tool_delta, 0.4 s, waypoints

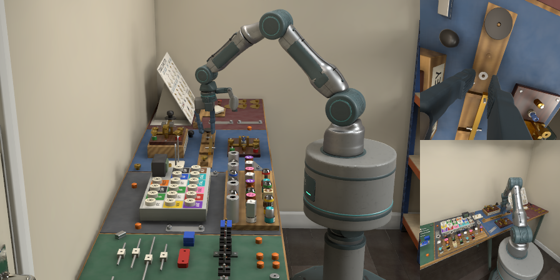R -3 817 2547, 7 100 0, 100 -7 -4, 29. Base. Camera 1626, 0 32 95, 100 1 0

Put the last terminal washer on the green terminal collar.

R501497529500500500500 B500500500
